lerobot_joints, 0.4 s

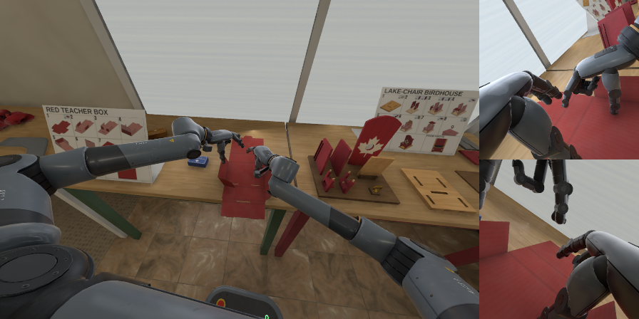R joints 39 32 -60 94 6 -35 62, 630 55 39, 29 34 -90, 83 38 41, 62, tips 17 -7 123, 28 99 125, 6 44 75, -13 40 67. L joints 45 74 -57 116 65 -29 30, 598 144 108, 9 -29 -95, -83 51 -24, 89, tips 17 5 124, 28 -100 125, 6 -103 125, -13 -40 66. Torso joints 608. Base. Head 11 46. Camera 127 15 565, 68 14 -72, 20 -98 0
{"right_j1.pos": 38.9, "right_j2.pos": 32.0, "right_j3.pos": -60.2, "right_j4.pos": 94.1, "right_j5.pos": 5.8, "right_j6.pos": -34.9, "right_j7.pos": 62.4, "right_grip.pos": 64, "right_thumb_x.pos": 16.6, "right_thumb_y.pos": -6.6, "right_thumb_z.pos": 123.4, "right_index_x.pos": 28.4, "right_index_y.pos": 99.2, "right_index_z.pos": 124.9, "right_middle_x.pos": 5.6, "right_middle_y.pos": 43.9, "right_middle_z.pos": 75.3, "right_ring_x.pos": -13.1, "right_ring_y.pos": 40.2, "right_ring_z.pos": 66.9, "left_j1.pos": 45.1, "left_j2.pos": 74.1, "left_j3.pos": -57.3, "left_j4.pos": 116.2, "left_j5.pos": 65.0, "left_j6.pos": -29.3, "left_j7.pos": 29.7, "left_grip.pos": 93, "left_thumb_x.pos": 16.8, "left_thumb_y.pos": 4.5, "left_thumb_z.pos": 124.2, "left_index_x.pos": 28.4, "left_index_y.pos": -99.8, "left_index_z.pos": 125.3, "left_middle_x.pos": 5.6, "left_middle_y.pos": -102.7, "left_middle_z.pos": 124.6, "left_ring_x.pos": -13.1, "left_ring_y.pos": -40.3, "left_ring_z.pos": 66.2, "t1.pos": 608.3, "forward.pos": 0.0, "left.pos": 0.0, "turn_left.pos": 0.0, "pan.pos": 11.5, "tilt.pos": 45.8}

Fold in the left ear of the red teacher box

{"right_j1.pos": 37.7, "right_j2.pos": 30.9, "right_j3.pos": -59.7, "right_j4.pos": 92.8, "right_j5.pos": 3.5, "right_j6.pos": -33.5, "right_j7.pos": 63.0, "right_grip.pos": 63, "right_thumb_x.pos": 19.1, "right_thumb_y.pos": -5.4, "right_thumb_z.pos": 123.9, "right_index_x.pos": 27.8, "right_index_y.pos": 99.2, "right_index_z.pos": 124.9, "right_middle_x.pos": 5.6, "right_middle_y.pos": 43.9, "right_middle_z.pos": 75.4, "right_ring_x.pos": -13.1, "right_ring_y.pos": 40.2, "right_ring_z.pos": 67.0, "left_j1.pos": 55.3, "left_j2.pos": 71.2, "left_j3.pos": -58.8, "left_j4.pos": 105.3, "left_j5.pos": 96.8, "left_j6.pos": -43.9, "left_j7.pos": -4.7, "left_grip.pos": 83, "left_thumb_x.pos": 16.9, "left_thumb_y.pos": 0.6, "left_thumb_z.pos": 123.6, "left_index_x.pos": 28.2, "left_index_y.pos": -94.5, "left_index_z.pos": 124.7, "left_middle_x.pos": 5.6, "left_middle_y.pos": -94.9, "left_middle_z.pos": 124.6, "left_ring_x.pos": -13.1, "left_ring_y.pos": -40.3, "left_ring_z.pos": 67.5, "t1.pos": 607.9, "forward.pos": 0.0, "left.pos": 0.0, "turn_left.pos": 0.0, "pan.pos": 11.5, "tilt.pos": 45.8}
